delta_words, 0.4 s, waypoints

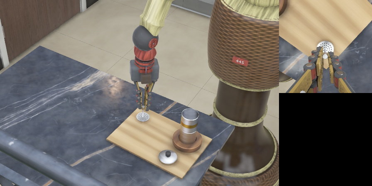R 36 1091 1213, 0 100 0, -99 0 -13, 10. Camera 1167, 1 65 76, 100 -2 0

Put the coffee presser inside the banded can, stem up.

R right 18 up 107 near 15 tipaway 0 close 10
